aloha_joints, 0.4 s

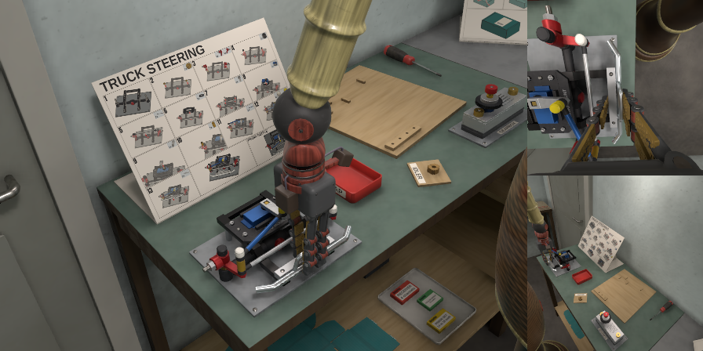R joints -51 26 41 94 0 18 -44, 341 384 936, 0 0 -100, -100 -9 0, 25. Torso joints 415. Base. Camera -200 773 1621, 68 -40 -61, -55 -83 -7
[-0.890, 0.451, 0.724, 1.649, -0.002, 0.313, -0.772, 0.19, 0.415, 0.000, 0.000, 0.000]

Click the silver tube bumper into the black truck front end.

[-0.887, 0.484, 0.729, 1.624, 0.010, 0.307, -0.785, 0.00, 0.414, 0.000, 0.000, 0.000]
